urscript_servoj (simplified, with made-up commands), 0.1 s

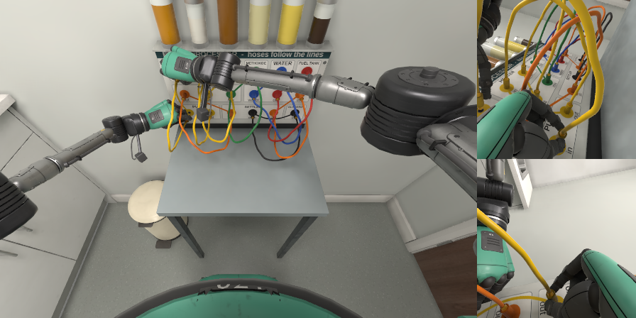R joints 84 7 -95 64 43 -7 -1, 642 184 249, 71 28 -64, 1 91 42, 4, tips 14 31 124, 16 55 125, 7 45 63, -10 43 56, -22 42 51. L joints 51 38 -64 51 -15 46 35, 640 187 91, 67 -40 -63, -4 82 -57, 0, tips 12 -37 124, 20 -58 126, 6 -45 62, -10 -43 56, -22 -42 51. Torso joints 311. Base. Head 0 50. Camera 103 0 578, 59 0 -80, 0 -100 0
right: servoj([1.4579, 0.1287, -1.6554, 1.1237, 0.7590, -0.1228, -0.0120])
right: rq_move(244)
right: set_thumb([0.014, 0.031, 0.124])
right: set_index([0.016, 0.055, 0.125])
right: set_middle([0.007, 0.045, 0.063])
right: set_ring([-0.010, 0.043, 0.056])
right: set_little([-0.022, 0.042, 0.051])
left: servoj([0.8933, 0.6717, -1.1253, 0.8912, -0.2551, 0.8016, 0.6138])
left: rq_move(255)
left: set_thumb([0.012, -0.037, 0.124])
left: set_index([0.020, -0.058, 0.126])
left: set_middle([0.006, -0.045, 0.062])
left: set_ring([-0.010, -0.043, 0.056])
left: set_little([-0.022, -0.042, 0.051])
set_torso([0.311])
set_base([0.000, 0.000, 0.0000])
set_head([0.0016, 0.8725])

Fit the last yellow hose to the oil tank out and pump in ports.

right: rq_move(255)
right: set_thumb([0.017, 0.039, 0.122])
right: set_index([0.017, 0.047, 0.122])
right: set_ring([-0.011, 0.043, 0.056])
right: set_little([-0.021, 0.041, 0.051])
left: servoj([0.8935, 0.6706, -1.1255, 0.8909, -0.2557, 0.7986, 0.6139])
left: set_thumb([0.017, -0.054, 0.118])
left: set_index([0.019, -0.039, 0.119])
left: set_ring([-0.010, -0.042, 0.056])
left: set_little([-0.021, -0.041, 0.051])
set_base([0.000, 0.000, -0.0002])
